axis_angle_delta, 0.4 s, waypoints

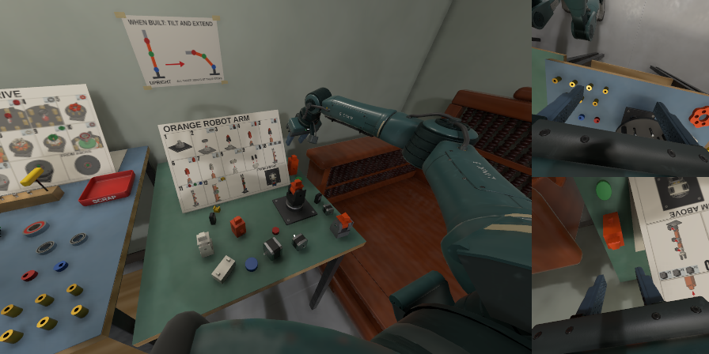R 668 -382 157, 51 0 -86, 0 100 0, 46. L 274 393 242, 0 0 -100, 0 100 0, 110. Base. Head -22 38. Camera 109 -32 484, 73 -29 -62, -37 -93 0

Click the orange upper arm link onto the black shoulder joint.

right position: 0.0 -0.1 -8.5; rotation: 0.54 0.83 -0.16 0.5
left position: 0.0 0.0 0.0
base: 0.0 0.0 0.0
head: 0.1 0.0
